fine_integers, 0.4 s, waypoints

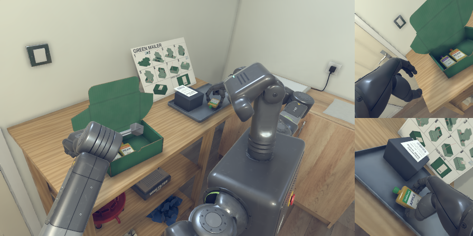R 438 -562 889, 0 0 -100, 99 12 0, 46, tips 15 15 124, 24 76 125, 6 76 125, -9 40 58, -21 40 53. L 441 241 1041, 21 -5 -98, -94 25 -21, 42, tips 15 -19 125, 23 -75 125, 6 -75 125, -10 -40 66, -22 -39 60. Base. Camera -9 509 1531, 44 -70 -56, -81 -58 9
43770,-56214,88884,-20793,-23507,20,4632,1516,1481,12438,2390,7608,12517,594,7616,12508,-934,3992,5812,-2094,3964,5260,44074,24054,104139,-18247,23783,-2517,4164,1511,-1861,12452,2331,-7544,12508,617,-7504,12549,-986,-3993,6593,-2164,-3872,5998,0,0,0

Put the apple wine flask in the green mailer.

43831,-56220,96020,-20865,-23462,14,3165,1706,4106,11922,2270,6180,12236,547,6312,12174,-946,4003,5820,-2055,3968,5246,44082,24073,104133,-18253,23792,-2524,4162,1510,-1935,12463,2328,-7549,12506,614,-7510,12546,-990,-3985,6595,-2142,-3871,5998,-50,46,3
